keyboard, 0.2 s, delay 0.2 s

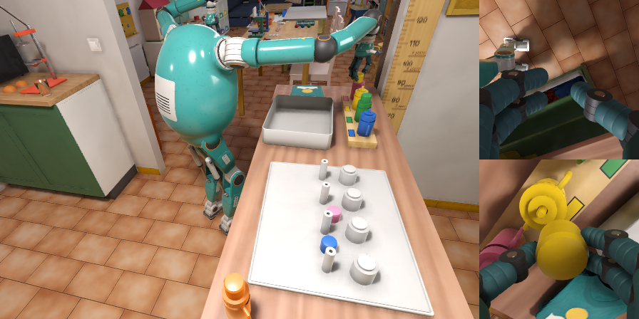R 523 455 1184, 0 100 1, -87 1 -50, 32, tips 0 -24 145, 12 25 147, -12 25 146. L -178 377 1703, -1 100 -1, 69 1 73, 19, tips 0 19 145, 12 -17 147, -12 -17 147. Base. Camera 1475, -4 61 79, 100 6 0

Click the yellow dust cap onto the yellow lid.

R> d2 f10 x15 L> x1
